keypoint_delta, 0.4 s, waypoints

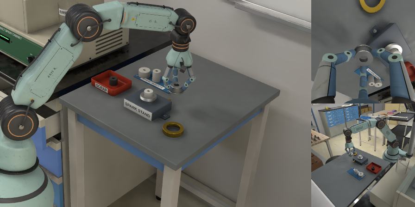R 137 950 1643, 0 100 0, -92 0 40, 42, tips 0 -29 146, 26 15 146, -24 14 146. Base. Camera 1058, 3 53 85, 100 -6 0

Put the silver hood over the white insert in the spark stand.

R414491500487500510510499489t500512495i484491494m515490494 B500500500
